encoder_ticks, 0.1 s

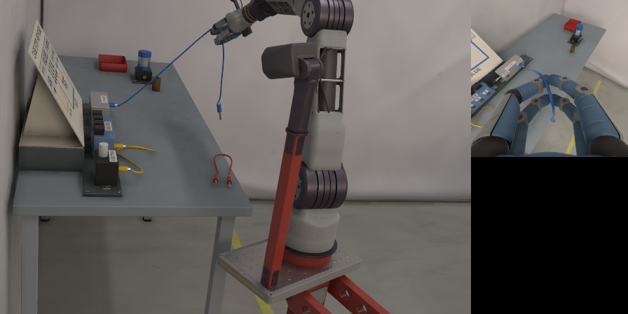R joints 22 10 89 39 41 37, 965 -148 1192, 76 14 -63, 18 -98 0, 0, tips 18 -5 147, 18 5 147, -18 6 146, -18 -4 146. Torso joints 283. Base. Camera -600 1148 1596, 68 -63 -38, -63 -76 13
2296,2166,3063,2486,2517,2474,0,18,-5,147,18,5,147,-18,6,146,-18,-4,146,283,0,0,2048

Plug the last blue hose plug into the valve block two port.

2244,2143,3060,2369,2515,2629,0,19,10,139,18,-17,135,-18,-12,137,-18,14,136,283,0,0,2048
